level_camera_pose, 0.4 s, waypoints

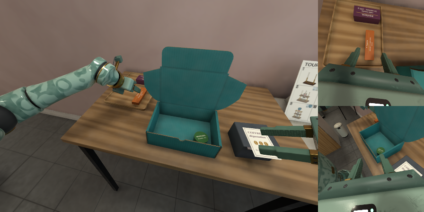R 251 258 166, -69 56 46, 56 0 83, 50. L -130 351 512, 28 74 61, 91 0 -42, 62. Base. Head 14 42. Camera 454, 0 67 74, 100 0 0
R563564292431556546556500583050 L468588378528574561591500458062 B500500500 E500500

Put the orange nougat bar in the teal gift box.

L473595387521572566595500470062
